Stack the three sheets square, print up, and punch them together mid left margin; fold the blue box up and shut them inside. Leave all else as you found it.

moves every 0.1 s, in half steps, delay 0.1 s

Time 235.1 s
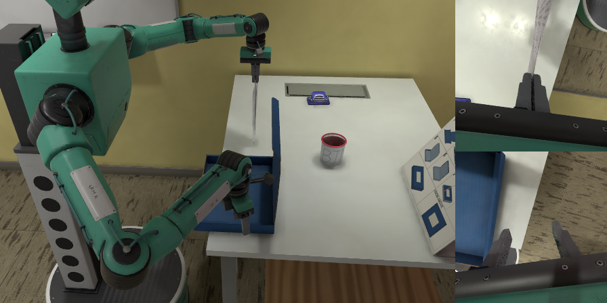C536 R509733471508600499536496407060e446685399 L526694617502600500400502509002e461665679

L484498395e557482454
L484500395e557490449
L484498405e554496444
L489500442501500498500
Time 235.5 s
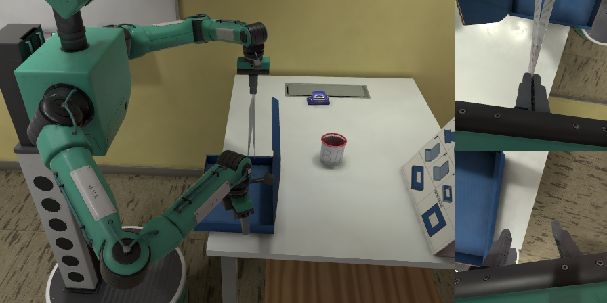C536 R509733471509600499536496407060e446685399 L523694595502600500400502508002e473662670

hold
L497498501498500499500
hold
hold
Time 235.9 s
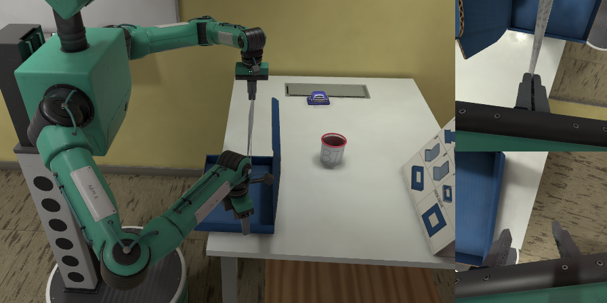C536 R509733471509600499536496407060e446685399 L521694587503600500400503508002e477662666

L498498499
hold
hold
hold
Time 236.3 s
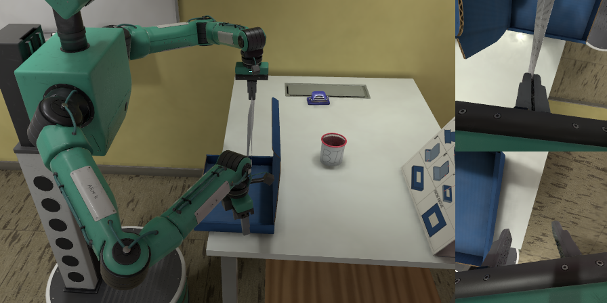C536 R509734471509600499536496407060e445685399 L521694587503600500400503508002e477662666

L493498458e526480472
L486498415e549478442
L483498392e557490426
L483498392500498500500e553500420
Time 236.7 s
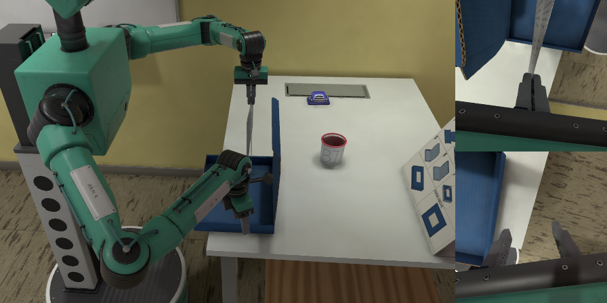C536 R509733471509600499536496407060e445685399 L520694576503600500400503508002e482659661

L482498394e551478419
L483498396e547472420
L483500396499500497500
L483500396
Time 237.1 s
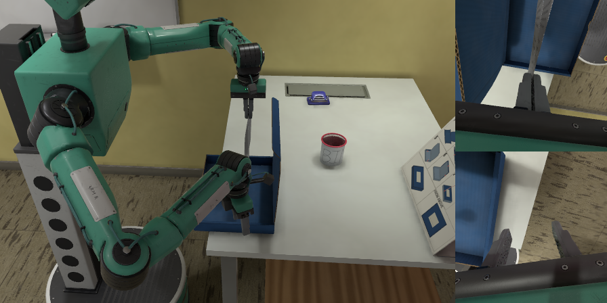C536 R509734471509600499536496407060e446685399 L517694554503600500400503507002e492656644

L487512402500500496500
L493528415499500491500
L505560448497500481500
L514584480496500477500
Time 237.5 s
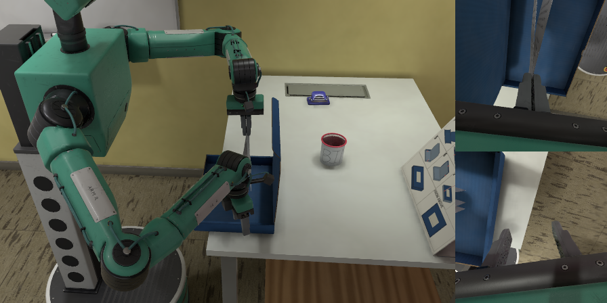C536 R509734471509600500536496407060e446685399 L516699534507600500400507507002e499657626

L499576502498500484500
L476554506
L458536507499500497500
L450528506499500493500
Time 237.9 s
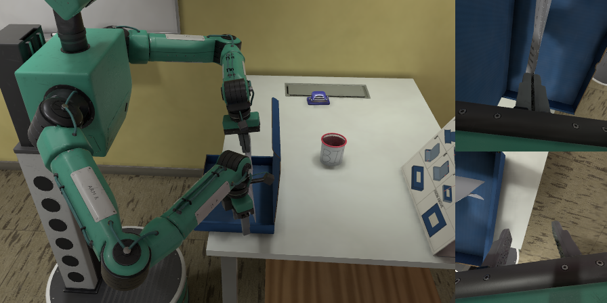C536 R509734471509600500536496407060e446685399 L514713534516599499402516507002e498665625

L448524507499500487500
L450524506499500480500e497506503
L453526505499500476500e496512499
L453528505498500471500e497518492
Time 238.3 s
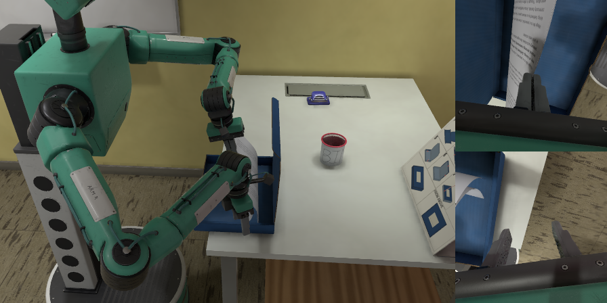C536 R509733471509600500536497407060e445685399 L504719534527596498404527507002e497668627

L455530506499500470500
L460530503497500469500
L464538503497500469500
L470542505498500467500
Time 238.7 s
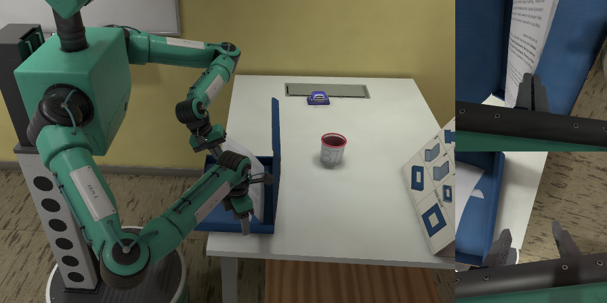C536 R509734471509600500536497407060e445685399 L495726535547588496412547506002e497672625

L474544505499500465500
L477546504498500467500
L482550502498500473500
L488552502497500480500
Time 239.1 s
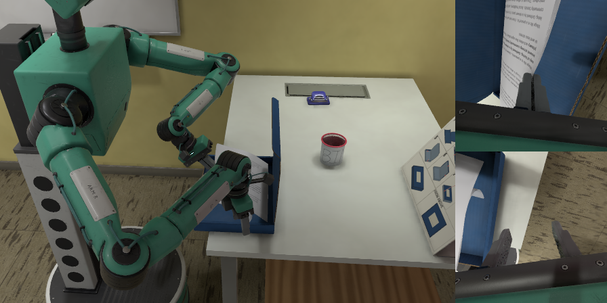C536 R509734471509600500536497407060e445685399 L490735535566575496425566505002e496680619

L493556501498500482500
L499554502500500485500
L508550501498500488500e485534500
L519542501499500493500
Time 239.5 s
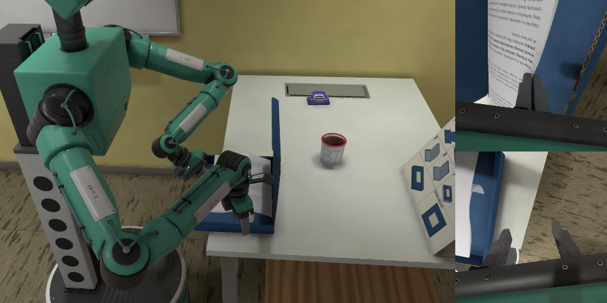C536 R509734471509600500536497407060e446685399 L490747535575566495434575505002e493689615

L514524501
hold
hold
L499498502
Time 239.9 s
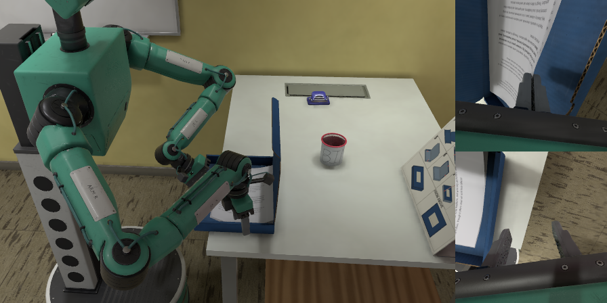C536 R509734471509600500536497407060e446685399 L492752535576565495436576504002e491692616

hold
R499500508
R501506541
R502512576
R505514597
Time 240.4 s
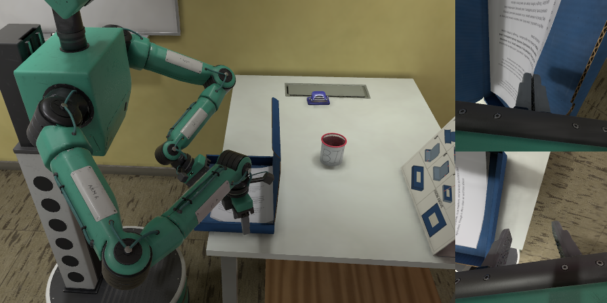C536 R509734474509600500536497407060e447686401 L492752535576565495436576504002e491692616

R506514599
R505516597e553524568
R503516596e550522569
R505514597e546522574
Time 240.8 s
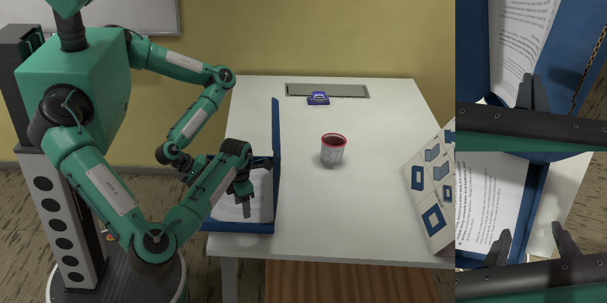C536 R510738494508600499536496407060e458692414 L492752535576565495436576504002e491692616

R505518597e541524576
R505532586e532524571
R502552572
R501572541
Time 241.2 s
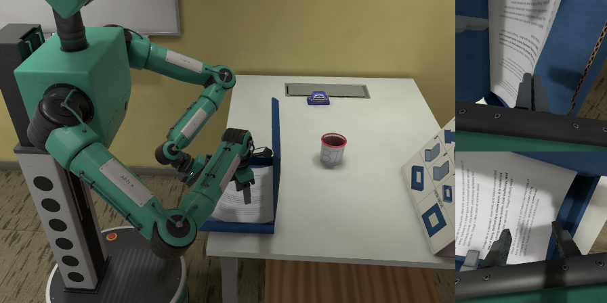C536 R511743513508600499536496407060e467697430 L492752535576565495436576504002e491692616

R498582516
R497560501
R498532499 L498498499501500498510
R500514500 L500494500
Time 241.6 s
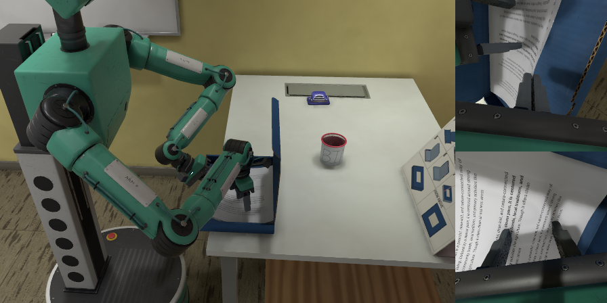C536 R512758519508600499536496407060e466704435 L492752535576565495436576504002e491692616

R498514499 L504492500500500500508
hold
L500496500
L489490500
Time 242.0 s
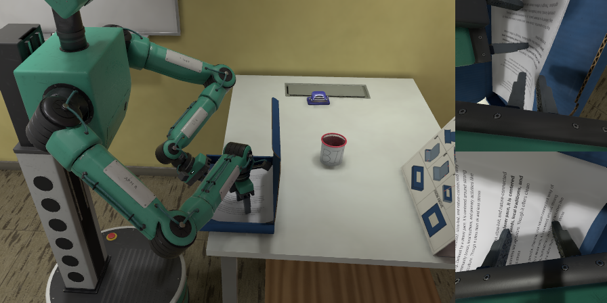C536 R512759519509600500536497407060e465704435 L493751535576564495436577504016e492691616

L480480501
L475476503
L475476503
L475476503
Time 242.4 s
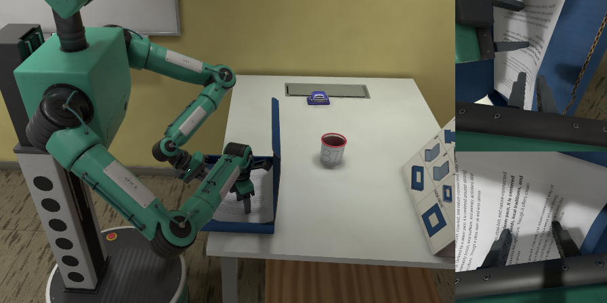C536 R512759519508600501536498407060e465705435 L490747535576564495436577504016e492691616

L478476502
L486484503
L493494501
hold
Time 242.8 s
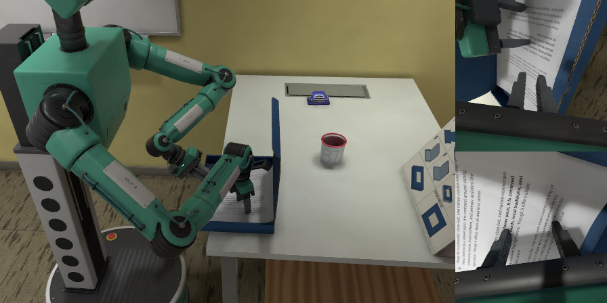C536 R512759519508600501536498407060e465705435 L486743536576564495436577504016e492692615

hold
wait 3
L501500503
hold
hold
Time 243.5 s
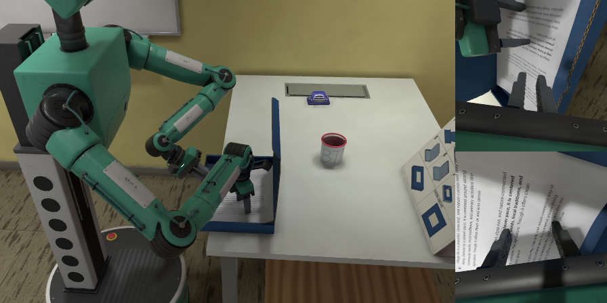C536 R512759519508600501536498407060e465705435 L485743536576564495436577504016e492692615

hold
R498470499 L528472522487486512539e502478550
R498432495499500497495 L558444544471470523500e496460597
R501410466512498485500 L570430562466464527500e485452625
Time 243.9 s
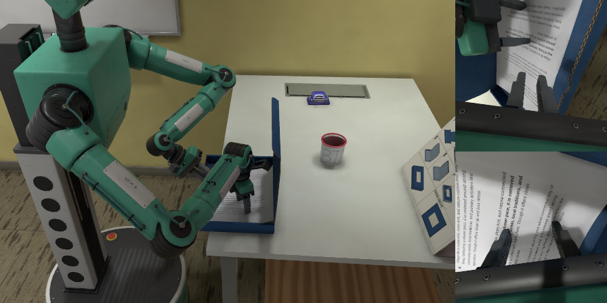C536 R512758519508600500536497407060e465704435 L488742537575566496433575500028e492690618

R497414432522494477500 L566434567466466525500e473456627
R496418406526492474500 L562440572468470522500e462454629
R501420401521490474500 L562444576468474520500e452450627
R507422402513488477500 L559448584470478516500e440450625
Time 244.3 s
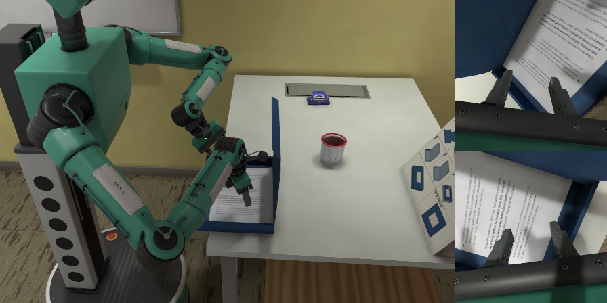C536 R512740507521597513539504408055e458697417 L502728551562578494425557466055e487681644

R514424405507484481500 L557450589471482514500e428452616
R525420409501478486500 L556454591473486513500e422450609
R537416418496472490500 L556456591476490512500e421448596
R549412436491464494500 L558456588479496515500
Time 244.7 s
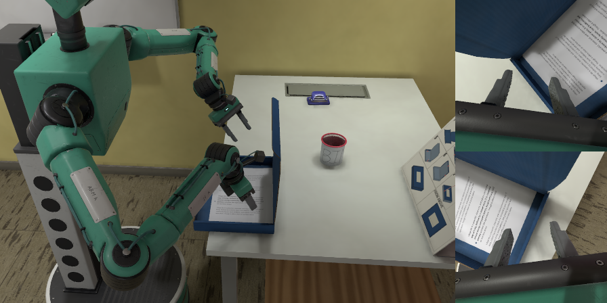C536 R515724487532592523550504414055e444686398 L514718570554583485426539445055e472670669

R562408453492456499500 L562452583483504517500
R570406476495450502500 L568450568487512523500
R568412491497450503500 L575446549491518529500
R543442500499468504500 L581440519494524536500
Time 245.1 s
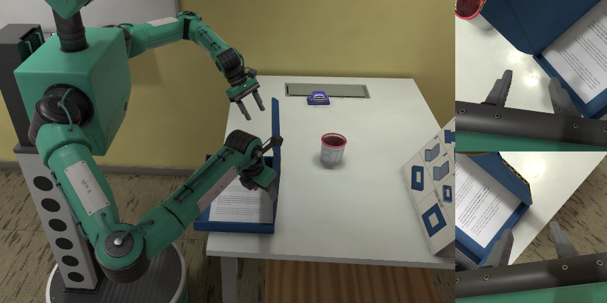C536 R528705477526592528574500433055e448675397 L527708587543586474421522443055e459660682

L575440495498526538500
R499498497 L544458487499518525500
L512482492
R494498500501500498500
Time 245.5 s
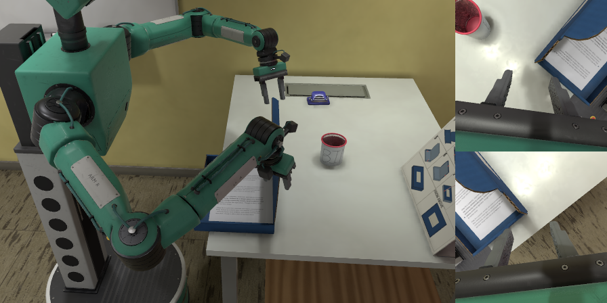C536 R534698477520593531583501444055e454672400 L543698588517593466410500456055e470656674

R495496502 L495500502500500500500
hold
L499500497
hold
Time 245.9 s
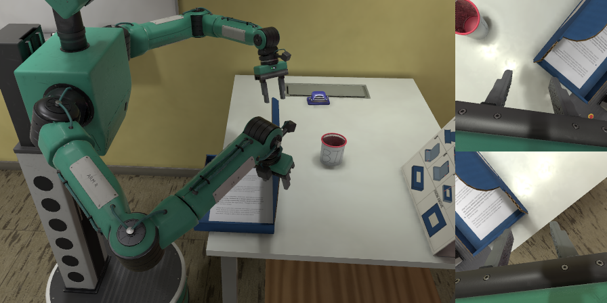C536 R533698477521593531583500444055e454672400 L542697589516593466410500456055e470656674

hold
L496496500
L496496499
L496498499
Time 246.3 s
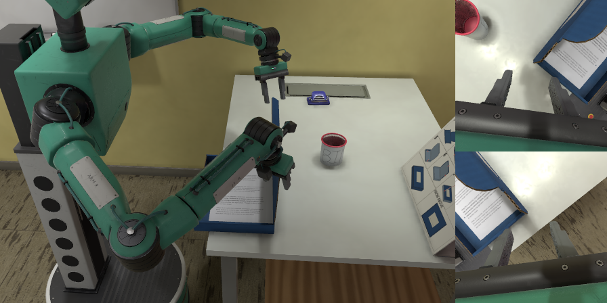C536 R533698477521593531583500444055e454672400 L542697588516593466410500456055e470656674

hold
hold
hold
R500500528 L494498472
R501500556 L492498445
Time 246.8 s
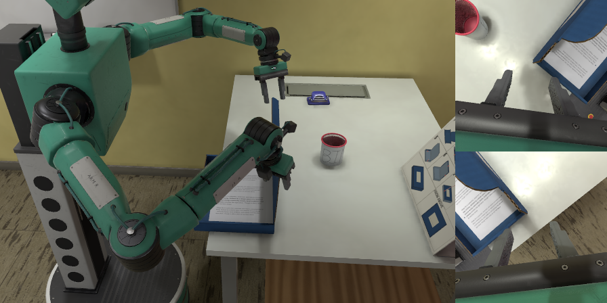C536 R533698477521593531583500444055e454672400 L542697588516593466410500456055e470656674

R502500572499500497500 L491498432e536498465
R502498565 L492498439501500498500e533494466
R499496540 L494496461
R496496516500502500489 L496498483500496500490
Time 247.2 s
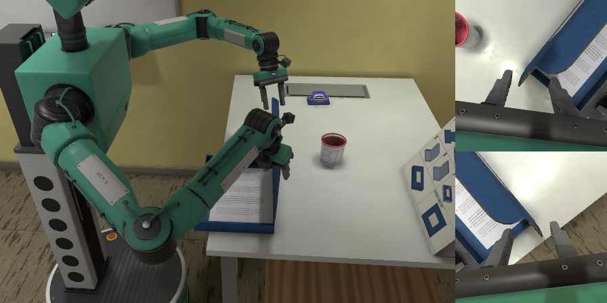C536 R534698489522593531583499444055e461673406 L541697576516593466410500456055e476656668

R497498503500518500500 L496498499500480500500
R497498501501536498485 L496498499500464500489
R496498500503546499500e500498500 L496498500500454500500
R496498499502548501497 L496498500500452500497
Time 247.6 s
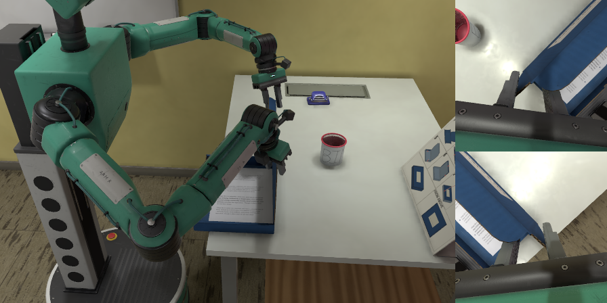C536 R534698491526593528575499434034e462674407 L540697574521593469417500444034e477655667

R496498500500550500500 L496498500501450498500
R495498502500552500496 L496500499501448498497
R495498502503554499500 L496498499500448500500
R495498502503554499493 L494498498500448500493
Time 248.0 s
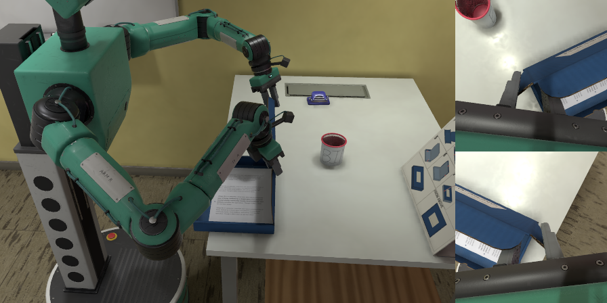C536 R533698491533593517547499412030e463673408 L540697574531593478442500419030e478655666

R494498504501550498500 L493498495500450500500
R493498506500546500493 L491498494500452500494
R494498509500544500500 L492498493502454501500e521496474
R494498509501542498488 L492498493502458501487e521494474
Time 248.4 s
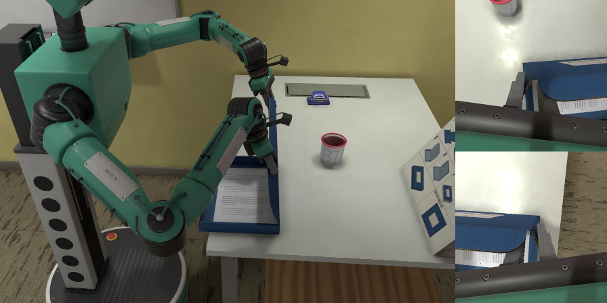C536 R532698491538593505513500401019e465675412 L539697574537593490474500404019e480655663

R494498504501534498500 L493498495500466500500e517494479
R492498503502522501494e511502511 L494498498500476500495e512500485
R495496502502512501500
hold
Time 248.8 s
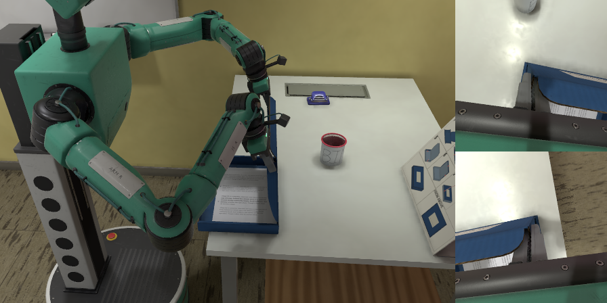C536 R532698491538592495488500401002e468675415 L538697574538593499498500400002e483654659

hold
hold
hold
R475504503500498485500 L474504500500500485500
R453510505497498471500 L454510503498500471500
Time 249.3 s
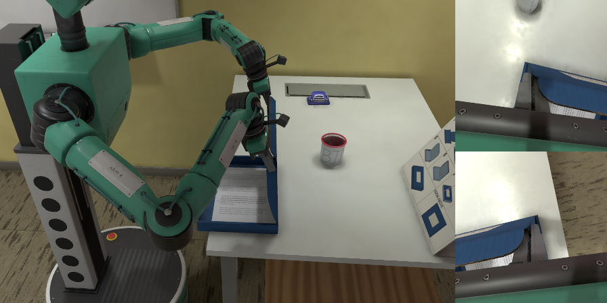C536 R532698491538592495486500401002e468675415 L538697574537593500500500400002e483654659

R441514507495498464500 L440514504497500464500
R444518506496500466500 L445520504499500465500
R448524505496500466500 L449526503499500465500
R449528503496500466500 L450528502499500465500
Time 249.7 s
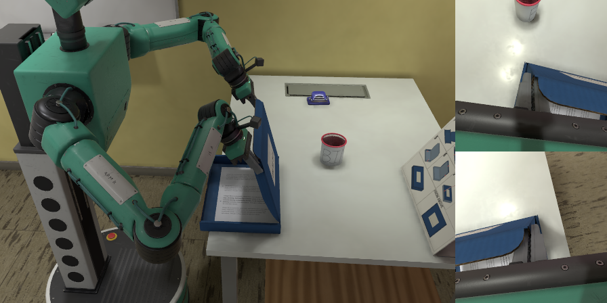C536 R521701492558581493486502401002e461679410 L528700575558581498500498400002e478658666

R449530503496500466500 L449532503499500465500
R450534506496500466500e468536487 L451536504499500465500
R453538505496500466500e467538491 L454540503499500465500
R455542504496500466500e464542492 L456544502499498465500
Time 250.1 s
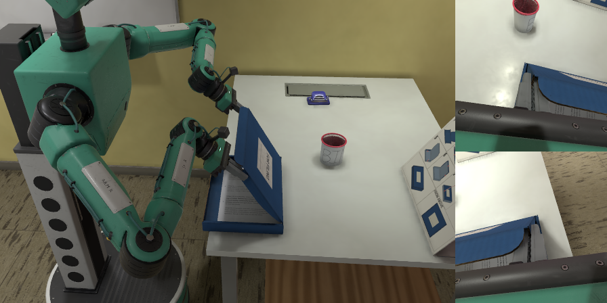C536 R512707493577563492487504401002e454687406 L518706575577563497499496400002e473666669

R460544503496500466500e462546498 L461546502499498465500
R462548504496498466500e463544500 L462550502499500465500
R464552505496498466500 L464554503499500465500
R466554504496500466500 L469556503499500465500e485558483
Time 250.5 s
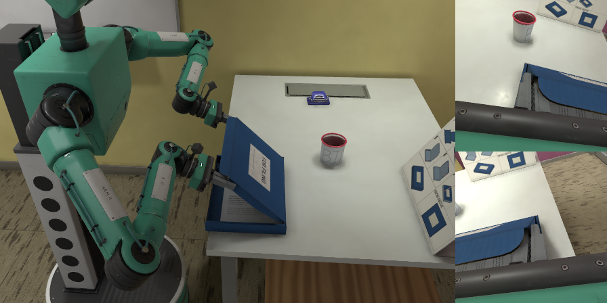C536 R504716493591542491488505401002e446695405 L510715576591542496498494400002e469678669

R471556503496500466500 L473558502499498465500e489556478
R475558503496500466500 L476560501499498465500e491558475
R480560503496500466500 L478560500499498465500e490560472
R484560502496500466500 L483560500500498468500
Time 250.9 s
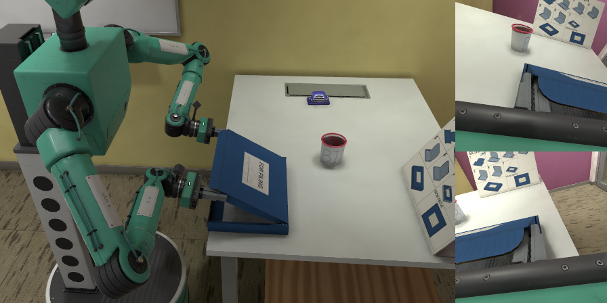C536 R498728494598517490489506401002e439705407 L505727576598517495496493400002e466690665

R486562503496498466500 L487562499498498467500e474566473
R488558504497498469500 L492558499499498470500e469564475
R492538503499498480500 L494538498501498481500
R497514503500498494512 L499514497500498494512
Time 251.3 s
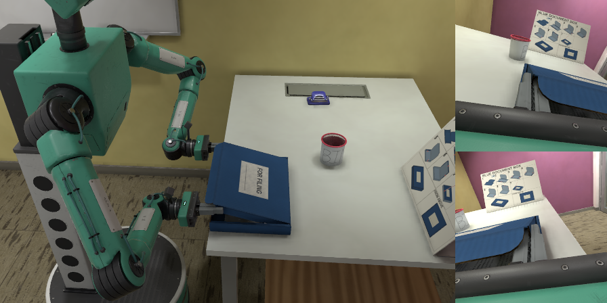C536 R496740494599492490491506401002e435712412 L502740577600492495494492400002e461703660

hold
R497500501499500502500
hold
R496500500 L495500502502500501500
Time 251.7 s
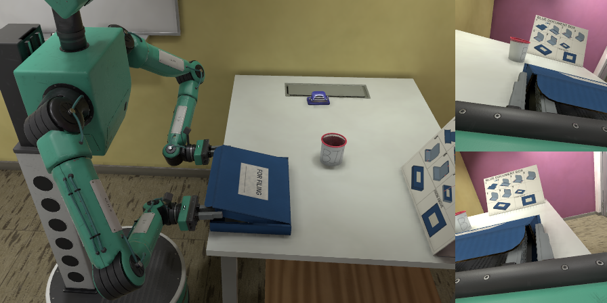C536 R495742494599489491492507401014e435714413 L502742576599489496495492400014e460705659

R477502499497500497500 L473502502503500497500e481514505
R454506501496500494500e489508500 L453506505505502493500e461526510
R443506497494498493500e484508498 L444506510506502491500e450528517
R448504490494498493500e482502491 L452506518505502493500e451520521
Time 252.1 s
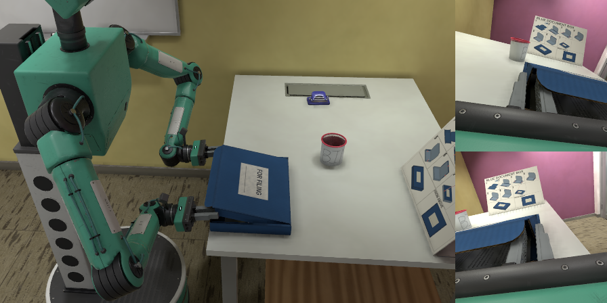C536 R491743494599488491492505401014e434715413 L497742577599488495494495400014e456708660

R465502469495500496500e479488477 L470504533504500495500
R480500453496500499500e480474464 L487500549503500497500
R489498442496500500500e478466457 L496498559504502500500
R489498446496498500500e479466460 L498498555504502500500
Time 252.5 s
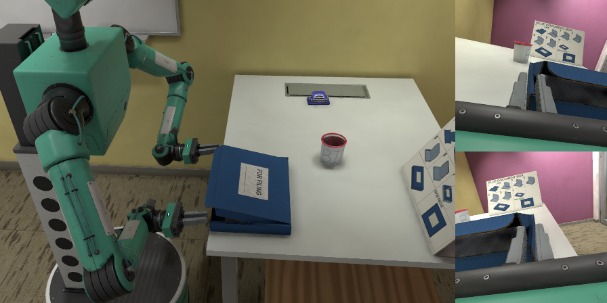C536 R483744488598485492492502400014e429713408 L491743583599484494493498400014e448708666

R492498467 L497496535
hold
L499500502
R500498500 L500500500
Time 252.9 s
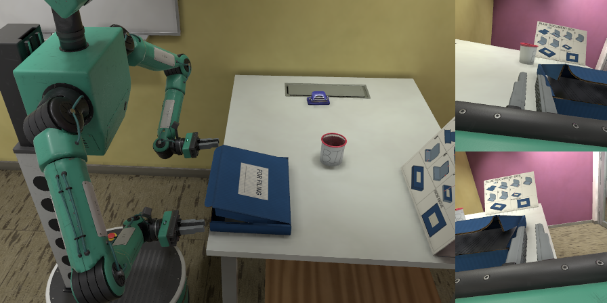C536 R482744481599485494493500400014e426708403 L490743591598484492492500400014e446703672

hold
hold
L500498500
R500500500
hold
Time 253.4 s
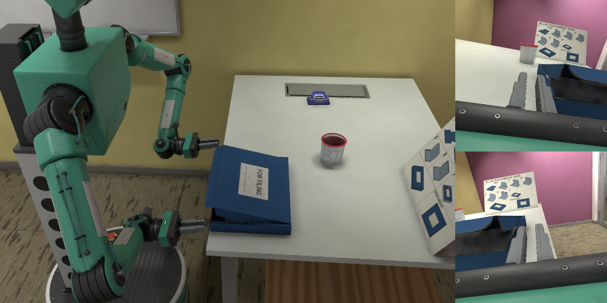C536 R482744481599485493493500400014e426708403 L490743591599484493493500400014e446703672

hold
hold
R458526498506490524500 L513476542503500503500
R417556497509480547500e460470460 L531450584508502507500
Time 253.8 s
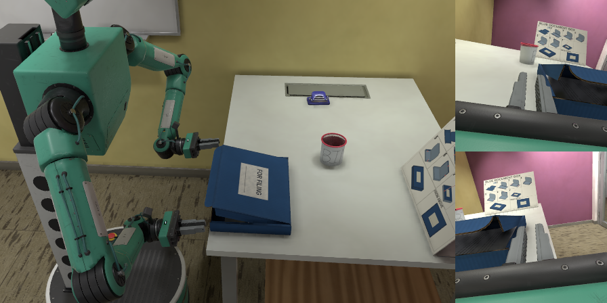C536 R482744481599486494494500400014e427708403 L491743591599485492492500400014e446703672

R400570508512474556500e461466458 L539434602513502511500
R414570528514474557500e478474474 L542434594514502514500
R437570557516474558500e499490493 L553434583519502516500
R457562582514476557540e523506511 L562432572527504519540
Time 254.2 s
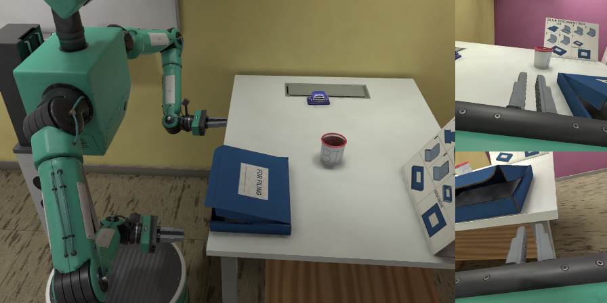C536 R463759485596526512510510401014e419702396 L500730611599494490491508401014e438681688

R483546601510482556540e549522533 L570434551537506526540
R501526610506486554540e569526549 L574438530545508529540
R516506605502492550500e580524560 L570448502545508529540
R523490593499496547500e586516564 L562462479543510528540
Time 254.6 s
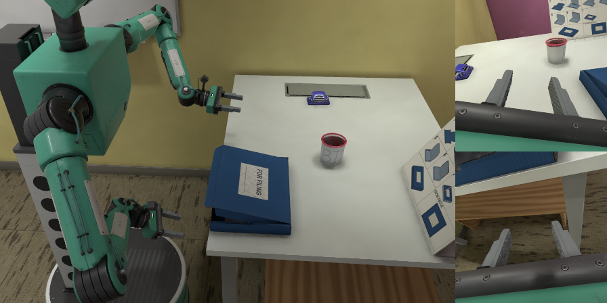C536 R460767506576559526516522404060e428706402 L515717621598516488483533407064e426660696

R525480579495500545500e588508565 L554474461540512529535
R525472568493502545500e587498567 L552480452538512528500
R524466559491504544500e586488566 L549488438539514531500
R524462553489504545500e583482567 L547494426541516533500
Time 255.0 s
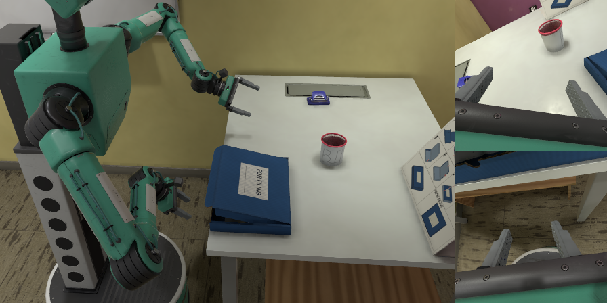C536 R466763522554581523508522403060e446708416 L527712613591539488467553422110e433657695

R523458546488504547500e577476565 L546500413541520538500
R521454540487506549500e572472563 L545506402539522542500
R518448535486506551500e566468561 L540514393538524545500
R515442532485506554500 L535520389535526546500
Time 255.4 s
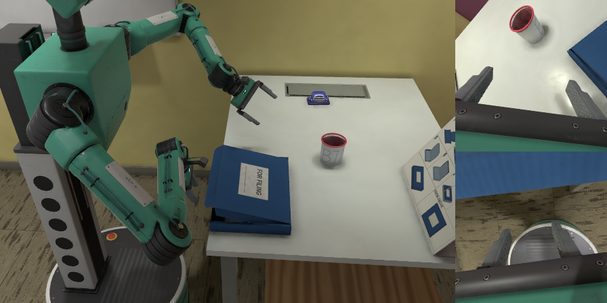C536 R471754532524596513499514401060e462704430 L537713594575565490441559445110e457655684

R513438527485506559500 L530526387532526549500
R511438522485506559500 L525532389527526552500
R506458511491504539500 L519538392522528554500
R499484504 L514542394518528557500
